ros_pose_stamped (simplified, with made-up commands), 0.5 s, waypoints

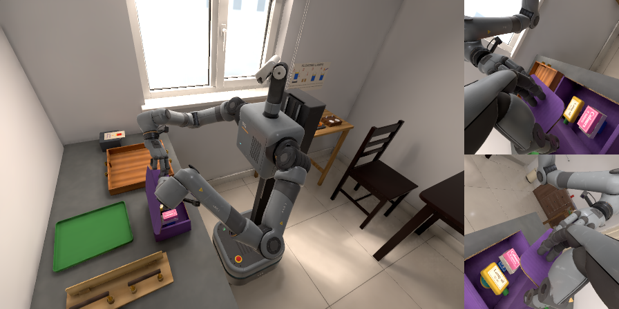R 523 -82 215, 25 21 -95, -28 95 13, 61, tips 17 8 124, 27 86 125, 6 85 125, -13 40 67. L 524 78 214, 26 -22 -94, 30 94 -14, 62, tips 17 -9 124, 27 -87 125, 6 -87 124, -13 -40 67. Base. Camera 571 632 860, -38 -68 -62, -90 43 9
right_pose: {position: {x: 0.5226, y: -0.0823, z: 0.2148}, orientation: {x: -0.133, y: 0.977, z: 0.087, w: 0.139}}
right_gripper: {position: 0.0606}
right_thumb: {thumb_x: 0.0168, thumb_y: 0.0084, thumb_z: 0.1236}
right_index: {index_x: 0.0271, index_y: 0.0856, index_z: 0.1247}
right_middle: {middle_x: 0.0056, middle_y: 0.0854, middle_z: 0.1245}
right_ring: {ring_x: -0.0131, ring_y: 0.0403, ring_z: 0.0666}
left_pose: {position: {x: 0.5240, y: 0.0777, z: 0.2141}, orientation: {x: 0.140, y: 0.975, z: -0.093, w: 0.146}}
left_gripper: {position: 0.0616}
left_thumb: {thumb_x: 0.0169, thumb_y: -0.0088, thumb_z: 0.1235}
left_index: {index_x: 0.0272, index_y: -0.0871, index_z: 0.1246}
left_middle: {middle_x: 0.0056, middle_y: -0.0867, middle_z: 0.1245}
left_ring: {ring_x: -0.0131, ring_y: -0.0402, ring_z: 0.0668}
base: {forward: 0.0000, left: 0.0000, turn_left: 0.000}

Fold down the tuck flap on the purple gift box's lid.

right_pose: {position: {x: 0.5350, y: -0.0936, z: 0.2229}, orientation: {x: -0.221, y: 0.968, z: -0.027, w: 0.112}}
right_gripper: {position: 0.0751}
right_thumb: {thumb_x: 0.0167, thumb_y: -0.0003, thumb_z: 0.1235}
right_index: {index_x: 0.0274, index_y: 0.0934, index_z: 0.1247}
right_middle: {middle_x: 0.0056, middle_y: 0.0954, middle_z: 0.1244}
right_ring: {ring_x: -0.0131, ring_y: 0.0403, ring_z: 0.0667}
left_pose: {position: {x: 0.5370, y: 0.0901, z: 0.2208}, orientation: {x: 0.223, y: 0.967, z: 0.024, w: 0.119}}
left_gripper: {position: 0.0767}
left_thumb: {thumb_x: 0.0168, thumb_y: 0.0005, thumb_z: 0.1236}
left_index: {index_x: 0.0274, index_y: -0.0940, index_z: 0.1247}
left_middle: {middle_x: 0.0056, middle_y: -0.0962, middle_z: 0.1241}
left_ring: {ring_x: -0.0131, ring_y: -0.0402, ring_z: 0.0662}
